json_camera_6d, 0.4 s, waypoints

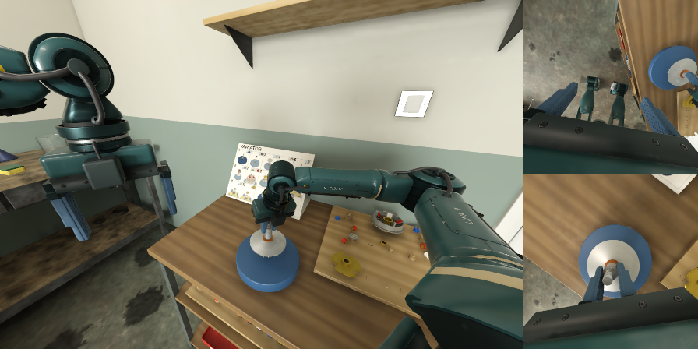R 21 162 534, -12 75 66, 94 -13 31, 23. L -214 71 287, 0 91 42, 87 -21 45, 110. Base. Head -30 25. Camera 517, 0 -91 -42
{"right": {"position": [0.021, 0.162, 0.534], "rotation": [-0.316, -0.655, 0.687, 0.941, -0.126, 0.313], "gripper": 0.023}, "left": {"position": [-0.214, 0.071, 0.287], "rotation": [-0.501, -0.365, 0.785, 0.866, -0.211, 0.454], "gripper": 0.110}, "base": [0.000, 0.000, 0.000], "head": [-0.524, 0.435]}

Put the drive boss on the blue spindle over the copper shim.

{"right": {"position": [0.022, 0.167, 0.538], "rotation": [-0.313, -0.655, 0.687, 0.943, -0.126, 0.309], "gripper": 0.012}, "left": {"position": [-0.213, 0.070, 0.287], "rotation": [-0.500, -0.365, 0.785, 0.866, -0.211, 0.454], "gripper": 0.110}, "base": [0.000, 0.000, -0.001], "head": [-0.523, 0.435]}
